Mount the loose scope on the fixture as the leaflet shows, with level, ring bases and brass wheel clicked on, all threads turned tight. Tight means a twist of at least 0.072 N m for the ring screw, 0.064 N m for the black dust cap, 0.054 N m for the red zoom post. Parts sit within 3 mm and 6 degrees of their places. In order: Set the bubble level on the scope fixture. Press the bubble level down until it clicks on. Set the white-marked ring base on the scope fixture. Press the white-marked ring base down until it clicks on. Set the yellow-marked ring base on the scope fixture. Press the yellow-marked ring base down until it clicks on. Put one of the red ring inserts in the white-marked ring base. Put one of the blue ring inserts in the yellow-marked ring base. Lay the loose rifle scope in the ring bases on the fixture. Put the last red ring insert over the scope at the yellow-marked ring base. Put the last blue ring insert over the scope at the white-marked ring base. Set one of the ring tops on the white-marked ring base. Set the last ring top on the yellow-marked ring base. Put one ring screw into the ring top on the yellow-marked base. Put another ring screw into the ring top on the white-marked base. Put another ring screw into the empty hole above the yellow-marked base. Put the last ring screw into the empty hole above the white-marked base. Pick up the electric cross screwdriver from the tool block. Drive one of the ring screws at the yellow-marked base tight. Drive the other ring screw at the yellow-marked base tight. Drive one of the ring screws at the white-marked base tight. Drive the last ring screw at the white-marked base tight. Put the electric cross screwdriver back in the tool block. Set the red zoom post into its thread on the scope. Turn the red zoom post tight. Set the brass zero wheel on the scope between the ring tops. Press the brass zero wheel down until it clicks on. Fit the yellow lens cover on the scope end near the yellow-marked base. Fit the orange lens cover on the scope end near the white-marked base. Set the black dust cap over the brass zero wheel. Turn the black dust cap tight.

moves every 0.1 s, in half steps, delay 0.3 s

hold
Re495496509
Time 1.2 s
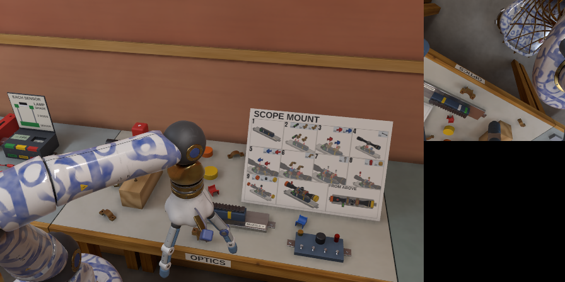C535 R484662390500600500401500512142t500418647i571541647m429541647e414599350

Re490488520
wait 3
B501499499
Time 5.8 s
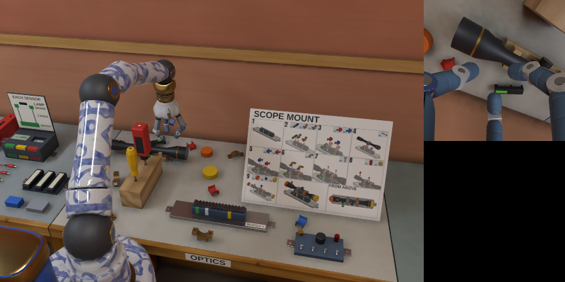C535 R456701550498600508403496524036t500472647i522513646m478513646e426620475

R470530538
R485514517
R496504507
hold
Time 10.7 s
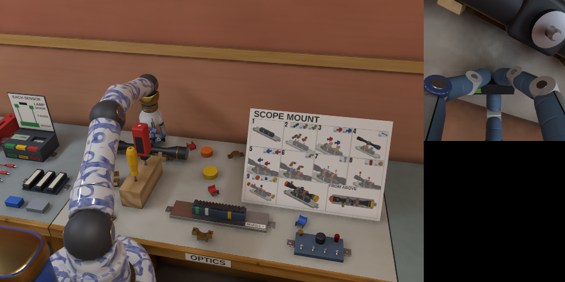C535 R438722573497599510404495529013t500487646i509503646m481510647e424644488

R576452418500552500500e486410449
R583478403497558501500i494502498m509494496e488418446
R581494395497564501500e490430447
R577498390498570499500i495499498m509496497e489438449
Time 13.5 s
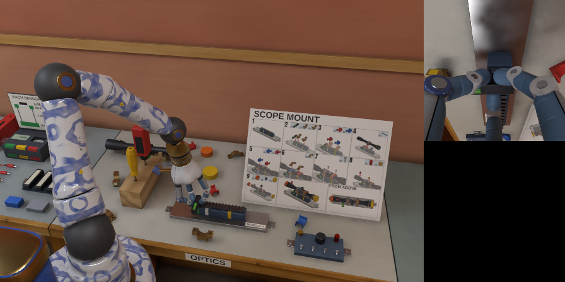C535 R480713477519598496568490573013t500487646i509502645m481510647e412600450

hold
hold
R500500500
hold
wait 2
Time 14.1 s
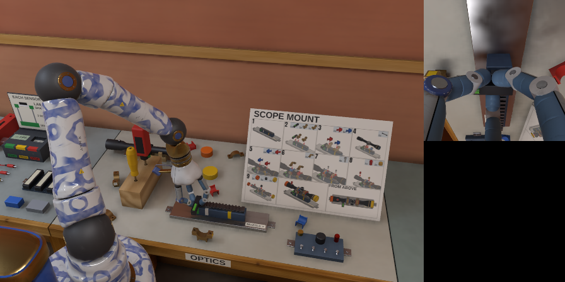C535 R480714477519598496568490573012t500487645i508502644m480509647e413600451

R500500500
hold
hold
hold
R500500500
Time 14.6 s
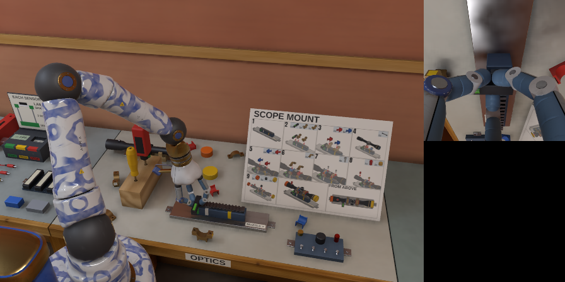C535 R480713477519598496568490573012t500487645i508501644m480509647e412600451

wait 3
Rt500502499i497501499m508497497
R500502500t500501500i499500500m503499499
R500506500t500499500i501500500m499500500
R499506497i501501500m499501500
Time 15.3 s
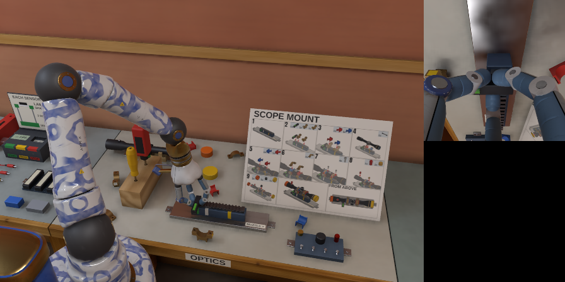C535 R480713477519598496568490573012t500487645i508502644m480509647e412600451

Rt500498500i503502501m499501500
R501504498t500497500i504502501m499501499
Rt500494500i508504502m497502499
Rt500492500i514509503m496503499
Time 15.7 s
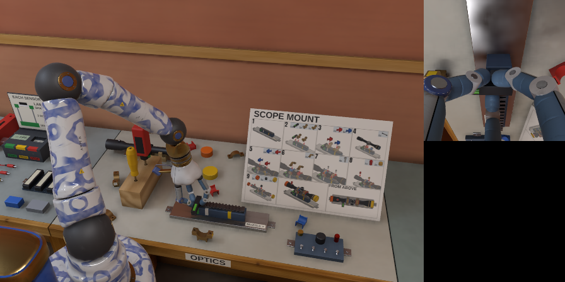C535 R480714477519598496568490573014t500486646i507502643m478510648e413600451

Rt500493501i517512505m498503500
R500502500i518513505m501501500
Ri517513505m503499500
Ri516512505m504498500
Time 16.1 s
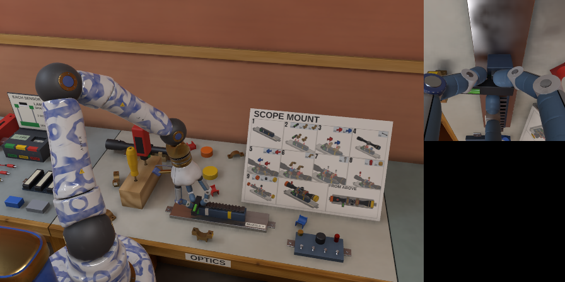C535 R480714476518598496568490573022t500480646i510503642m476512647e413600451

Rm503499500
Ri499499501
Ri492494499
Ri491494499m502500500
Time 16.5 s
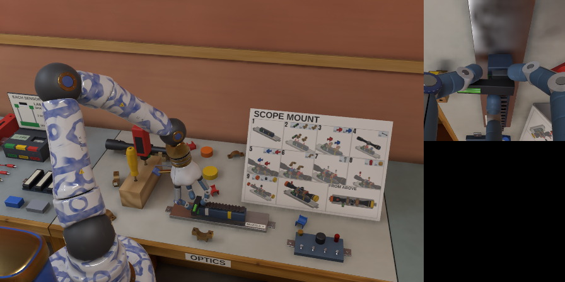C535 R480714476518598496568490573037t500476646i526515647m477512647e413600451

hold
Rm502499499
Rm502499499
R500498500m503499499
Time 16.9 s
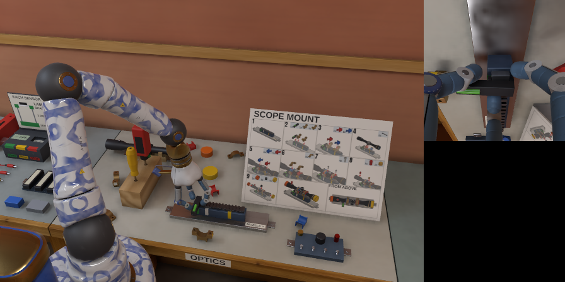C535 R480714476519598496568490573035t500476647i524514647m478512647e413600451

R500488500
R500476500
R500472500501508503500m500499500
R501476498503518507500m499500500
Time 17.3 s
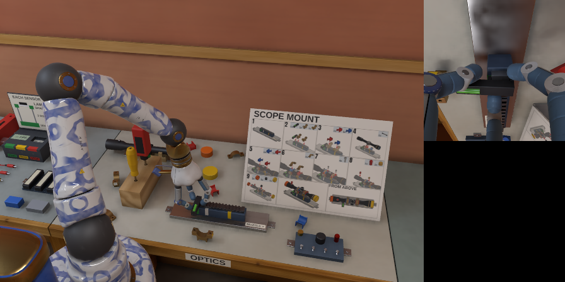C535 R480714476519598496568490573033t500476647i521512647m478513647e413600451

R504486493505532510500
R507492485508544514500
R509498482508550517500
R509502482508550517500
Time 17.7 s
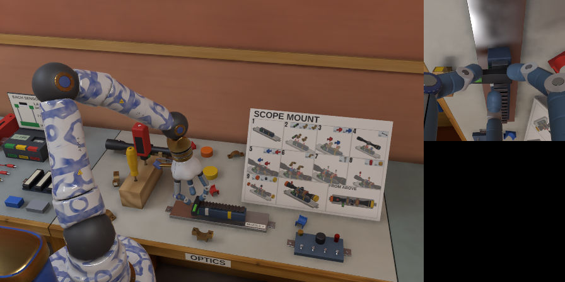C535 R480709476516599496572491568031t500476647i521512647m480512646e412599448

R507506485506538513500
R503508488504524509500e513506513
R502510492
R502508497
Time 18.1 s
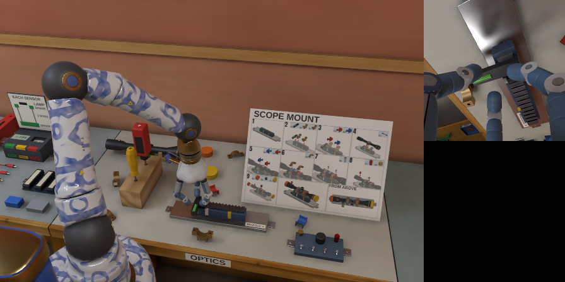C535 R481709473503600499593498536032t500476647i521512647m480512647e417599449

R501508498500500500500
R498510499
R498512499
R498514499
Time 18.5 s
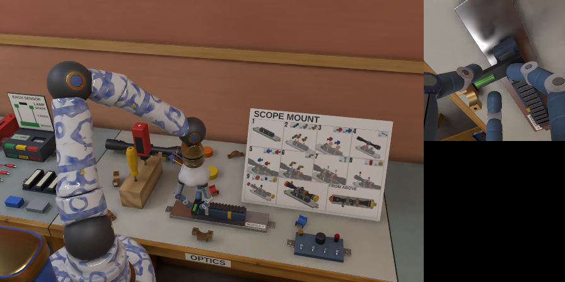C535 R481710472500600500596500529031t500476647i521512646m480512647e419600451

R499514497
hold
Ri501502503
hold
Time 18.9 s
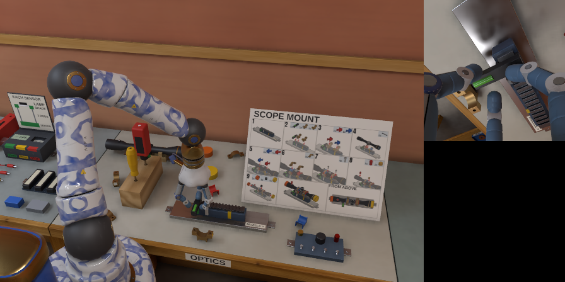C535 R482711472500600501596499528030t500476647i520511645m480512647e419600451

Ri502503504
R498516496
R498522496
R498524496i502504505
Ri503505505
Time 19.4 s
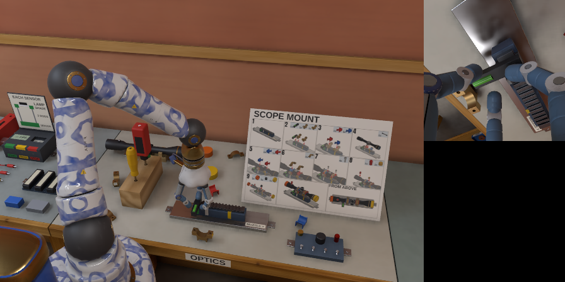C535 R482711472500600502596499528030t500476647i520510645m480512647e419600451

Ri503505506
hold
R497518493t500497500i507507507m497501500
R497508493t500491500i513511507m492504500
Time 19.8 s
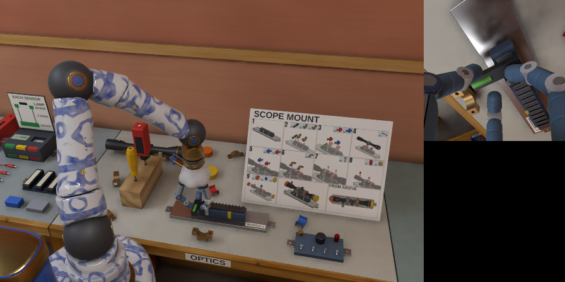C535 R482711472501600502596499528030t500476647i520510644m480512647e420600451

R497492493t500486500i520516506m488507500
R498478496t500483500i527520503m485509500
R494464499t500483500i532521499m484509500
R463452499497496501500i512505497e461482457
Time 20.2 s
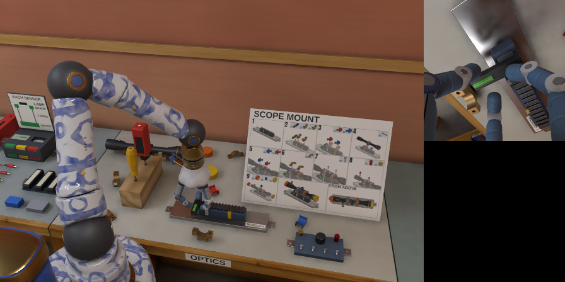C535 R481711472500600502596499528035t500473647i521511646m477513647e420599450

R427452500498492499500i499497497e440476433
R395472504500488500500i493493498e427482427
R375496506502482501500i495495499m499501500e420494435
R367510508502476501500
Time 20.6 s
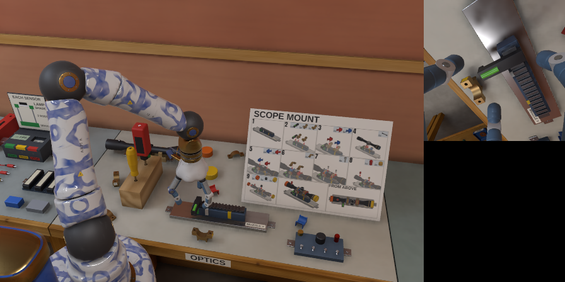C535 R478704471500600500596500530085t500453647i550532648m460523647e415597445

R365510509502470501500
R367504517503462502500
R369498526506452501500i499500500
R374492538506440501500
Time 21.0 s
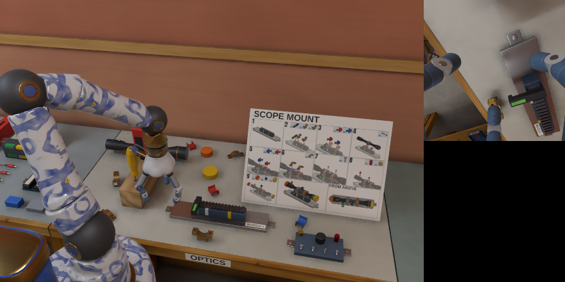C535 R454701473501600502591499541082t500451647i543525647m458524647e398595430

R378486547507430504500
R387480558507422507500
R403478567507418507500
R432484585508414510500
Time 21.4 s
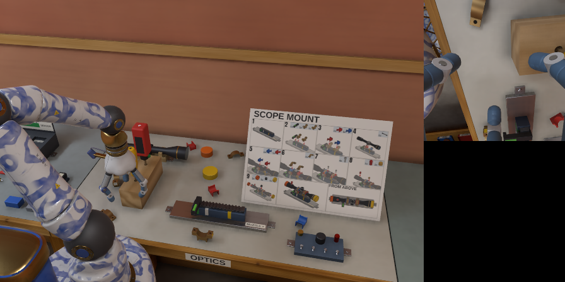C535 R430701477501600505576497564082t500451647i543525647m458524647e386598417

R463494599507412511500e547496585
R501506606507412511500e522518610
R522520602507412511500e510534621
R525544581504420512500e509542616
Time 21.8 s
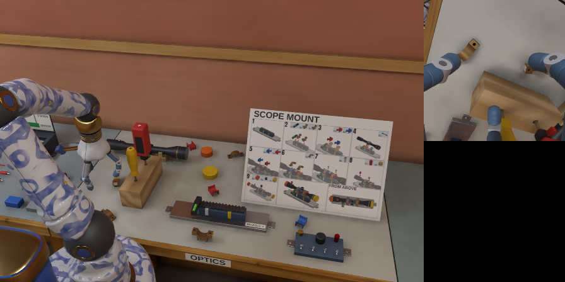C535 R407697492493600507522495597082t500451647i543525647m458524647e394595419

R518564555504434509500
R506562529503454507500
R500544512502472504500
R499522502502488504500
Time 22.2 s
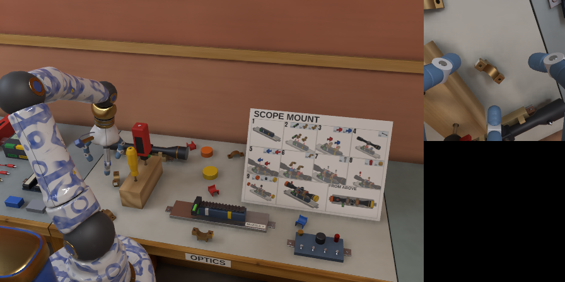C535 R408700510484599503469492595082t500451647i543525647m458524647e396601443

hold
hold
R500500500500500500500
hold
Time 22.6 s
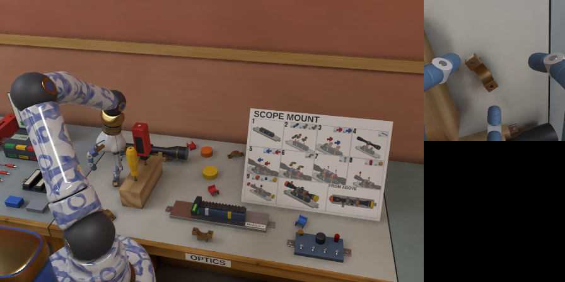C535 R409711515480598498442490581082t500451647i543525647m458524647e397606453

R500508500500498500500
R499518502500496500500
R496528502500496500500
R493536503
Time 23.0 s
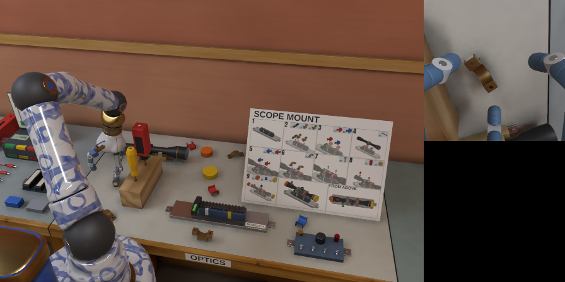C535 R409711515479598498442489581082t500451647i543525647m458524647e397606453

R495534501
R496526500
R498514499
hold
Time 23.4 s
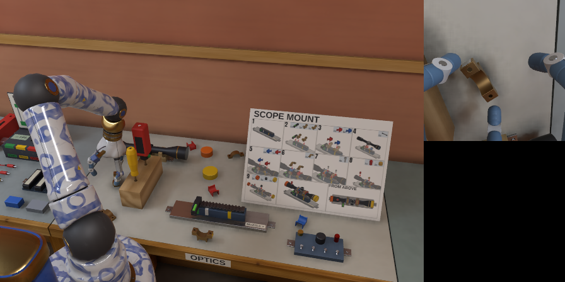C535 R408718516479598497441489580082t500451647i543525647m458524647e396608456

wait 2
Rt500505500i496497500m504497500
Rt500511500i491495500m509495500
Rt500501500i498499500m502499500
Rt500505499i493496499m507496499
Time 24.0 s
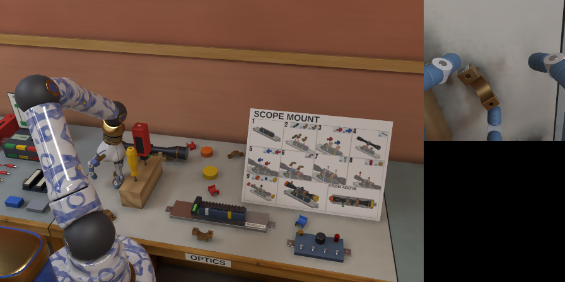C535 R408720516479598498441489580082t500451647i543525647m458524647e396610457

Rt500507498i491495498m509494498
Rm510494498
Rt500508499i493496499
Rt500508499m508492498
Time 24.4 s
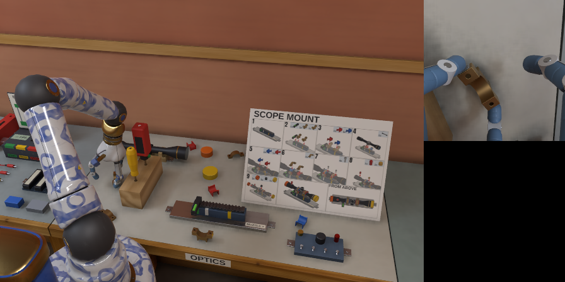C535 R408720516479598498441489580071t500457647i537522647m462522647e396610457

Rm507491498
hold
hold
hold
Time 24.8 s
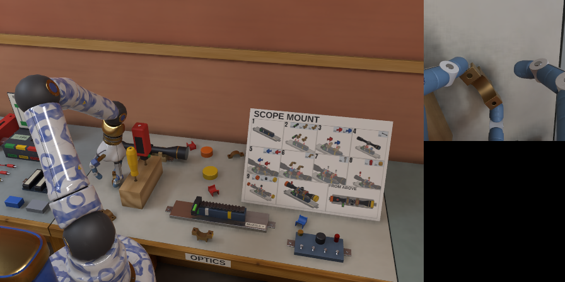C535 R408720516479598498441489580059t500460646i527516645m466523646e396610457

hold
Rm506490498
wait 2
R500482500e494496491
R499458502
R500424504
R503394507498502499500
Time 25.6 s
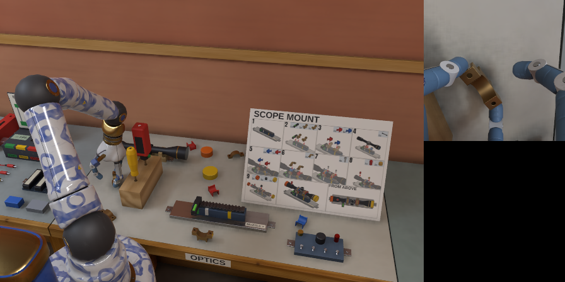C535 R408720516479598498441489580059t500460646i527516645m466522646e396610457

R503374507498506499500e516464451
R503366507498506499500e516468454
R503362507500506500500e520472460
R506364506500508500500m506490499
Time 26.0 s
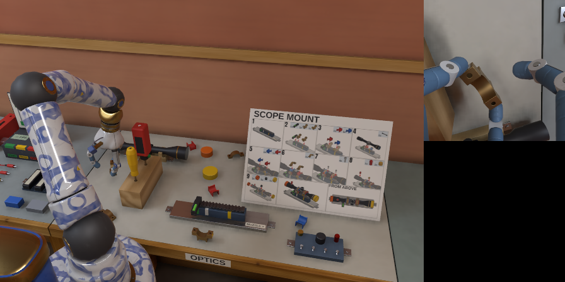C535 R408706517479598498441489580059t500459646i527516645m466522646e398605451

R524372496498508499500
R548386483498508499500
R583422464500510500500
R608460446499510502500e547476461
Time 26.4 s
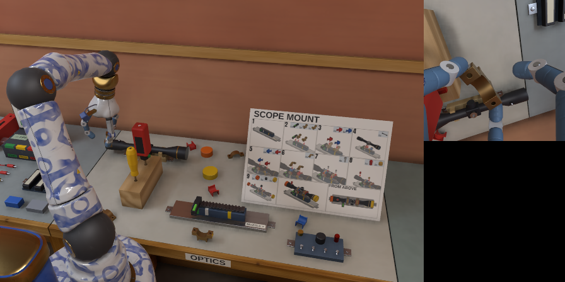C535 R408677518479598499445489583059t500459646i527516645m466522646e402598442

R620486437499510502500e546480463
R621496436498510499500e544484466
R624500435498510499500
R624500435498510499500
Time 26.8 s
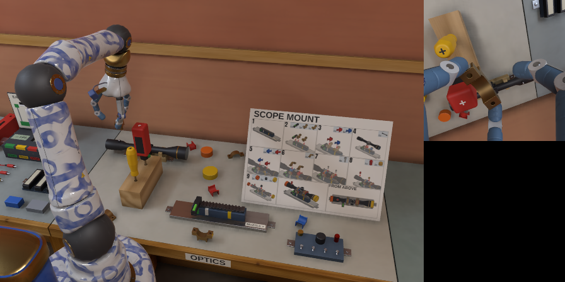C535 R424660511479598501451489587059t500459646i527516645m465521647e411593434

R623500437499510497500
R623500437499510497500
R620508437498508499500e513506529
R613520442498508499500e511512544
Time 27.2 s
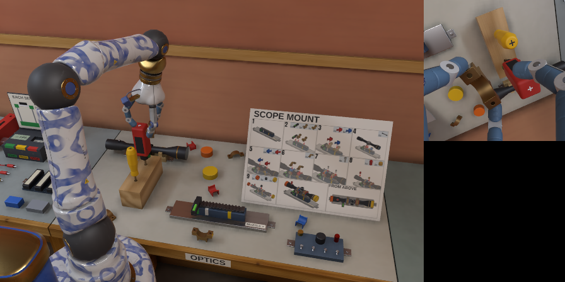C535 R446660499479598502457489590059t500460646i527516645m465521647e421590428

R589548454499508497500e511514547
R566572465499508497500e512514545
R540588477499506497500
R522594487498506499500
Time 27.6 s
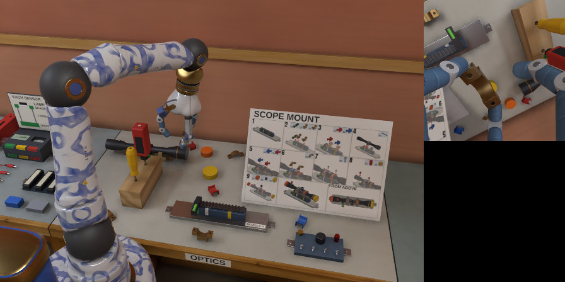C535 R474661485478598503464489593059t500460646i527516645m465521647e425591432

R511594493498506499500
R509594494499506497500
R507592493e508524545
R507590493501504498500
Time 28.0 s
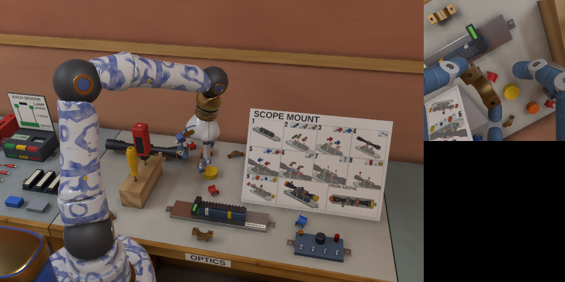C535 R484678479479598504468489594059t500460646i527516645m465521647e428594441

R506572494
R505548496
R501524498
hold
